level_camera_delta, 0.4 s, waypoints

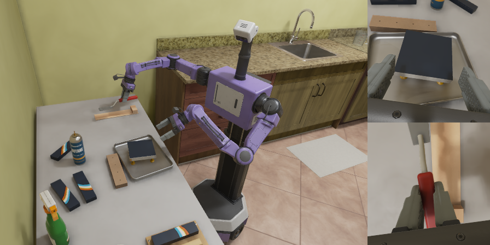R -319 859 1489, -27 95 -17, -52 1 85, 19. L -55 833 1125, -82 53 -23, -27 0 96, 94. Base. Camera 987, 4 56 83, 100 -8 0

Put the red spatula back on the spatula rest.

R475559528500514500481 L500500500 B500500500
